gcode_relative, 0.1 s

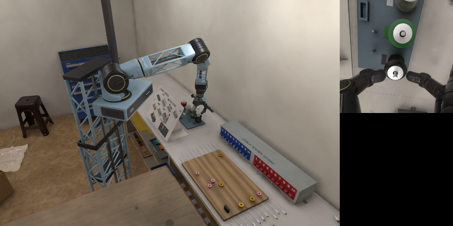R 390 623 87, -1 0 -100, 62 79 -1, 42, tips 0 -34 158, 30 123 159, 0 31 160, -30 120 161. Base. Camera 758 -1016 1156, -30 79 -53, 94 34 -2

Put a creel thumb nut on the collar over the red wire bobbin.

G91 G1 X0.0 Y0.0 Z5.0 A0.0 B0.0 C0.0 S44.8
M100 (middle) 0.0 0.4 1.0
M100 (ring) 0.0 1.6 -1.9
